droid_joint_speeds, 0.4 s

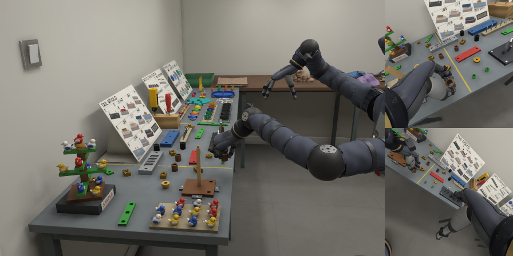R joints 116 53 -76 118 87 -98 64, 459 -196 1061, 0 0 -100, 100 0 0, 96, tips 15 -12 123, 21 106 124, 4 106 125, -13 107 122, -28 104 102. L joints 85 26 -78 82 64 -62 63, 670 25 880, -1 -36 -93, -100 4 -1, 19, tips 15 -31 124, 24 -64 125, 6 -65 125, -10 -41 57, -21 -41 52. Torso joints 530. Base. Camera 562 1189 1374, 19 -93 -31, -98 -18 -3

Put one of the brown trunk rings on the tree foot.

[0.00, 0.00, 0.00, 0.00, 0.00, 0.00, 0.00, 0.00, 0.000, 0.000, 0.000, 0.000, 0.000, 0.000, 0.000, 0.000, 0.000, 0.000, 0.000, 0.000, 0.000, 0.000, 0.000, 0.04, 0.14, 0.06, 0.19, 0.09, -0.09, -0.06, 0.96, 0.000, 0.000, 0.000, 0.000, 0.000, 0.000, 0.000, 0.000, 0.000, 0.001, -0.004, -0.001, -0.001, -0.003, -0.003, 0.000, 0.000, 0.000, 0.000]
